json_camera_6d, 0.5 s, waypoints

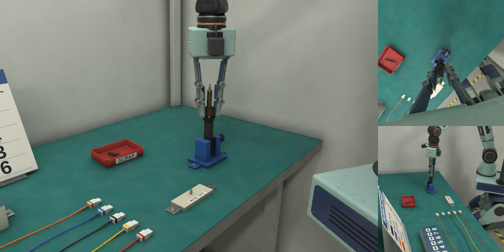R 48 -44 778, 0 94 34, 98 -6 18, 24. Camera 361, 1 -94 -34
{"arm": {"position": [0.048, -0.044, 0.778], "rotation": [-0.186, -0.339, 0.922, 0.983, -0.061, 0.175], "gripper": 0.024}}

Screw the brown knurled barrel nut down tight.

{"arm": {"position": [0.048, -0.044, 0.777], "rotation": [0.801, -0.201, 0.564, 0.599, 0.279, -0.751], "gripper": 0.000}}
